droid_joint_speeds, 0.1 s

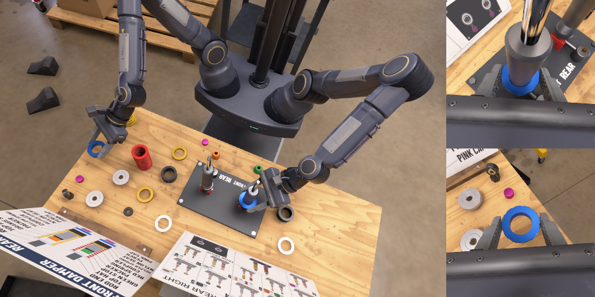R joints 38 26 35 110 -105 39 95, 555 -375 82, 63 -35 -70, -48 -88 0, 57. L joints 27 25 26 111 24 22 -83, 512 140 84, 44 -57 -70, -79 -61 0, 57. Torso joints 374. Base. Camera 799 99 916, -45 -11 -89, -39 92 8

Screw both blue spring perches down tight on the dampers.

[-0.02, -0.48, 0.22, -0.04, 0.99, -0.22, -1.07, 0.59, 0.08, 0.20, 0.04, -0.39, -0.26, 0.69, -0.31, 0.59, 0.000, 0.000, 0.000, 0.00]
